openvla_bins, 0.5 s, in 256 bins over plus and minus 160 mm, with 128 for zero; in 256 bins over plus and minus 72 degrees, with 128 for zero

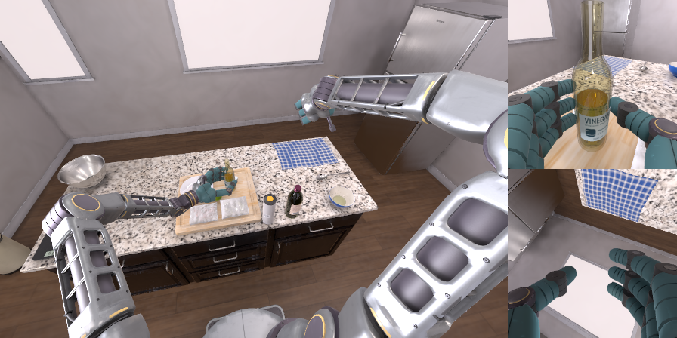R 297 -289 940, 20 -17 96, -89 37 26, 60, tips 0 -45 232, 37 43 234, 0 43 234, -37 43 234. L -153 60 1217, 70 -38 61, 70 51 -49, 59, tips 0 44 232, 37 -41 234, 0 -43 234, -37 -43 235. Camera 1972, 0 -69 -72

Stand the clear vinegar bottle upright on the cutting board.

128 128 128 128 128 128 76 128 128 128 128 128 128 128 128 128 128 128 128 128 131 131 128 128 128 56 128 128 128 128 128 128 128 128 128 128 128 128
